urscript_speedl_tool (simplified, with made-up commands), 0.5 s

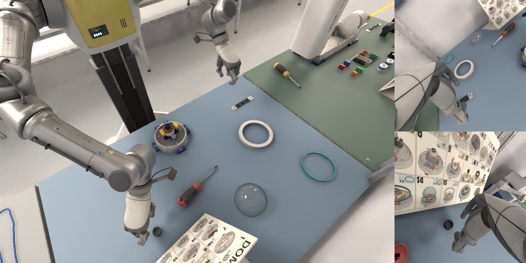R -173 654 126, -1 100 -2, -17 -2 -99, 23, tips 15 23 122, 17 78 124, 7 47 81, -11 43 72. L 98 561 672, 0 100 0, -58 0 81, 29, tips 15 -20 122, 16 -82 124, 7 -47 80, -11 -43 71. Base. Camera 705, -3 81 59, 100 4 0

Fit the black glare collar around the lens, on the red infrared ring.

right: speedl(in_tool([0.023, 0.011, 0.035, 0.00, 0.02, 0.00]), a=5)
right: rq_move(199)
right: set_thumb([0.000, 0.000, 0.000])
right: set_index([0.000, 0.000, 0.000])
right: set_middle([0.000, 0.000, 0.000])
right: set_ring([0.000, 0.000, 0.000])
left: speedl(in_tool([-0.001, 0.000, 0.000, 0.00, 0.00, 0.00]), a=5)
left: rq_move(184)
left: set_thumb([0.000, 0.000, 0.000])
left: set_index([0.000, 0.000, 0.000])
left: set_middle([0.000, 0.000, 0.000])
left: set_ring([0.000, 0.000, 0.000])
set_base([0.000, 0.000, 0.000])
